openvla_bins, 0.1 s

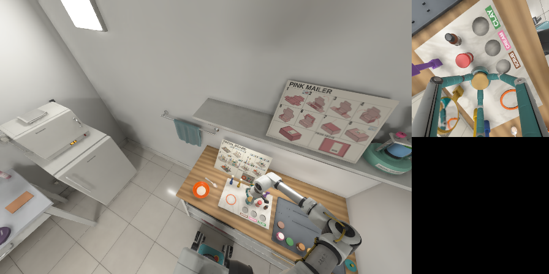R 340 474 1043, -1 66 75, -100 4 -5, 37, tips 0 -25 199, 21 12 200, -22 12 199. Base. Camera 1165, -1 -67 -74

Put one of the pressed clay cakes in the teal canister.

128 128 127 128 128 128 34 128 122 129 136 133 130 120 133 131 128 128 128
